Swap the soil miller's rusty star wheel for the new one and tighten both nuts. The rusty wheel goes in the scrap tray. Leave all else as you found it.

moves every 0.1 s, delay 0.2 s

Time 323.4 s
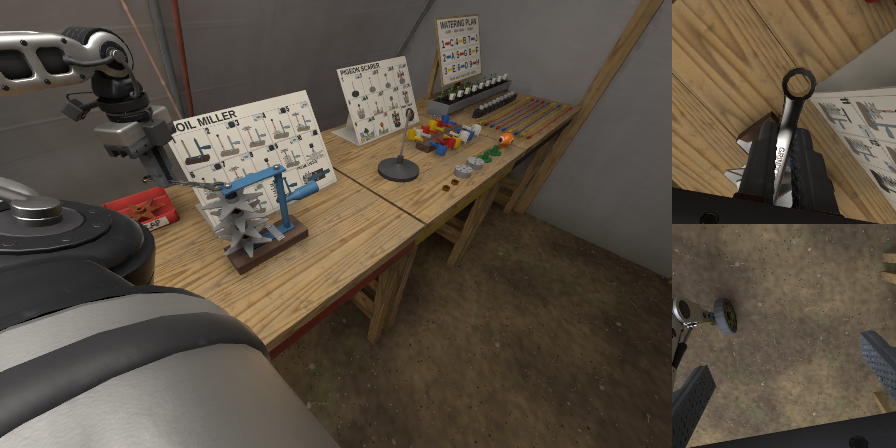C543 R623555158500600500574500433110e607511227 L415572354500600501503499600012e391511284 E543543

L512499467499468500500e500489474
L511500482500480500500
L507500498
L504500506499501499500
L503500507499503499500
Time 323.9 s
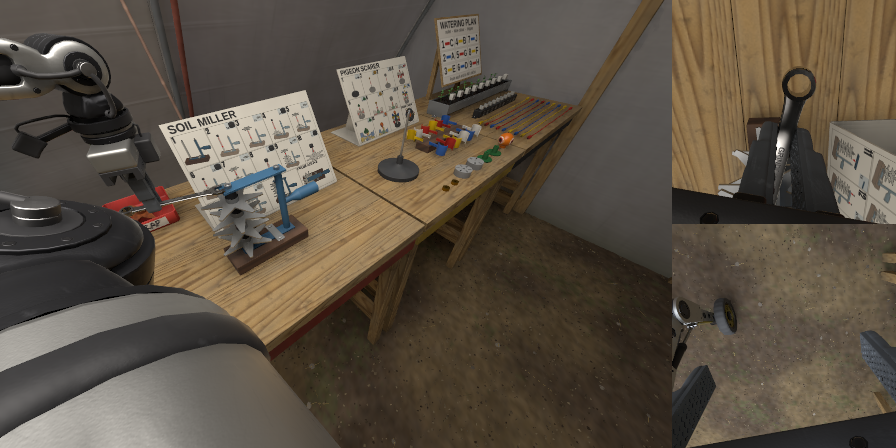C543 R623555158500600500574500433110e607511228 L420572339500600501455499589012e391507274 E542543

L502500507500503500500
L502500507501503500500
L502500506501503500500
L501499505500503500500
L500499503
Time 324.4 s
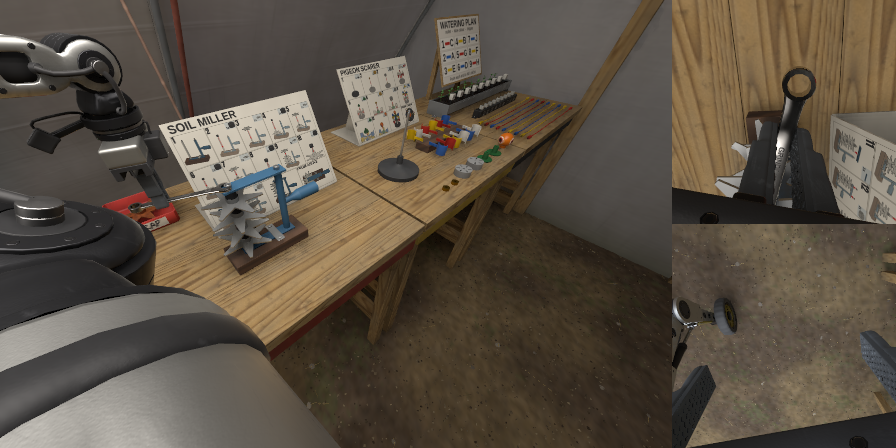C543 R623555158500600500574500433110e607511227 L422572343500600500459500591012e391508278 E542543

hold
hold
L496500513501513500500
L493500526501528500500
L494500534501533500500
